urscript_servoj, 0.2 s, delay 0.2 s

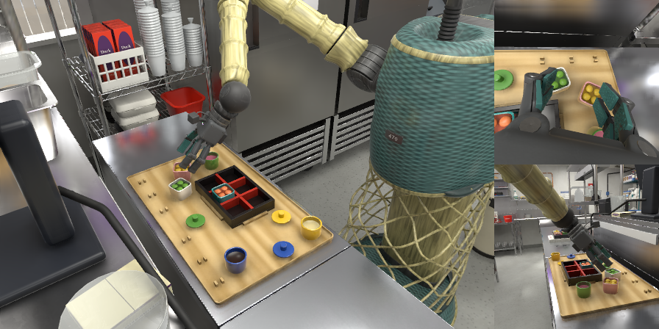R joints 141 46 33 125 64 61 104, 739 -305 103, 61 -25 -75, -39 -92 -1, 75. Torso joints 585. Base. Camera 1124 587 739, -45 -68 -57, -82 57 -4
servoj([2.4532, 0.7944, 0.5760, 2.1733, 1.1089, 1.0586, 1.8072])
rq_move(83)
set_torso([0.585])
set_base([0.000, 0.000, 0.0000])

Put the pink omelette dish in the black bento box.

servoj([2.4632, 0.8169, 0.5400, 2.1161, 1.1523, 1.1142, 1.8327])
set_base([0.000, 0.000, -0.0001])
